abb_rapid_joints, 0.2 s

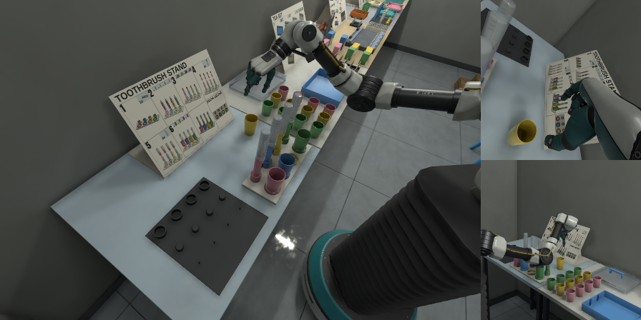R joints 53 46 74 62 -86 -37, 596 -500 201, 20 -1 -98, 86 47 18, 48, tips 15 4 124, 15 89 126, 6 44 74, -10 40 66, -21 39 59. Torso joints 286. Base. Camera 772 192 643, -14 -64 -76, -99 12 8
MoveAbsJ [53.0,46.1,74.4,62.4,-85.5,-36.6], vmax, fine, tool0;
g_MoveTo 47.7;
Set_thumb [14.7,3.8,124.4];
Set_index [14.7,89.4,125.7];
Set_middle [6.2,43.5,73.9];
Set_ring [-9.8,40.4,65.8];
Set_little [-21.4,39.3,59.3];
Set_torso [286.0];
Set_base [0.0,0.0,0.0];

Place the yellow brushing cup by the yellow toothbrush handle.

MoveAbsJ [52.1,44.9,63.7,67.6,-82.2,-45.8], vmax, fine, tool0;
g_MoveTo 47.8;
Set_thumb [14.6,4.4,124.4];
Set_index [14.8,89.3,125.7];
Set_middle [6.2,43.6,73.7];
Set_ring [-9.8,40.5,65.6];
Set_little [-21.0,39.1,58.8];
